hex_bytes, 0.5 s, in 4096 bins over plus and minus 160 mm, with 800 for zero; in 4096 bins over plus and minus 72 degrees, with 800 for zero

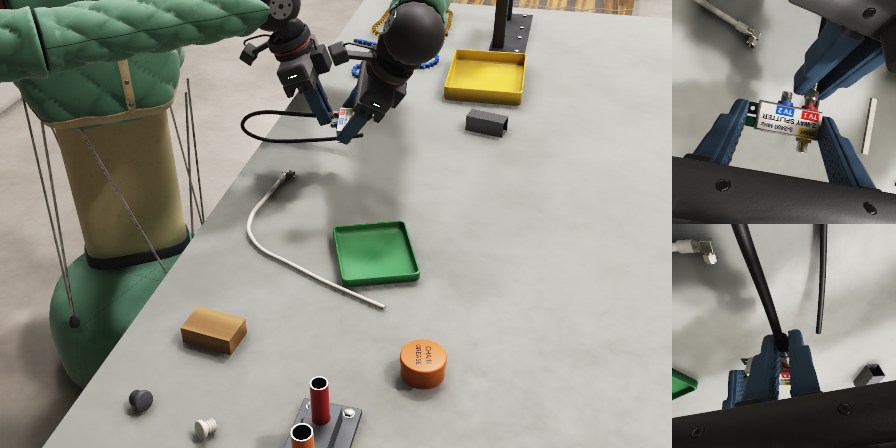R -35 603 1162, 35 94 2, 14 -8 99, 10. L 3 601 1133, -46 83 32, 14 -29 95, 62. Camera 700, -2 58 81, 100 3 0

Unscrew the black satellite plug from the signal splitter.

7FC80F806C04804686FFF7FE80280080080080085A
